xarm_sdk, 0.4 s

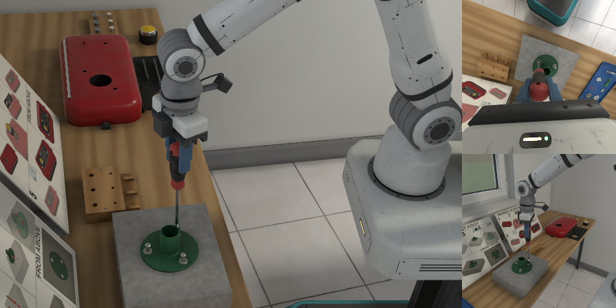R 549 98 268, -1 0 -100, -54 84 0, 31. Base. Camera 573 1061 1065, -10 -77 -63, -100 6 7
arm.set_servo_cartesian([548.5, 97.5, 267.7, 180.0, -0.4, -147.3])
arm.set_gripper_position(242)
base.move(0.0, 0.0, 0.0)

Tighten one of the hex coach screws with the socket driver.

arm.set_servo_cartesian([547.2, 99.0, 276.5, 180.1, -0.2, -109.8])
arm.set_gripper_position(0)
base.move(0.2, 0.0, 0.0)
